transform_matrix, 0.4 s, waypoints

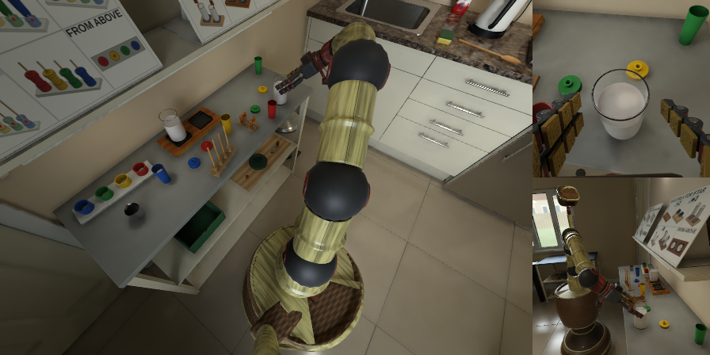R 619 -469 111, 65 28 -71, 41 -91 0, 96. Base. Camera 29 141 685, 40 -34 -85, -65 -76 0
matrix: 0.646 0.405 0.647 0.619 0.288 -0.914 0.285 -0.469 0.707 0.003 -0.707 0.111; gripper: 0.096
base: 0.000 0.000 0.000

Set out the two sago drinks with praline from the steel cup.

matrix: 0.646 0.401 0.649 0.632 0.291 -0.916 0.277 -0.464 0.705 0.010 -0.709 0.092; gripper: 0.058
